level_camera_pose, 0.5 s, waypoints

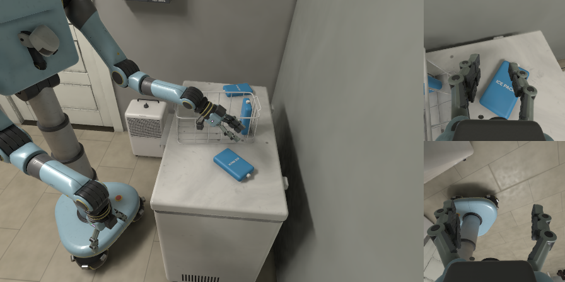R -301 845 419, -1 100 1, -46 0 -89, 104. L 140 668 757, 81 55 -20, -29 8 -95, 47. Camera 1682, 4 68 73, 100 -5 0
R425711355499600501454500411104 L535667439581555480471508405047

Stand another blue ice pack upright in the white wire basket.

L530686432568571480458514410047
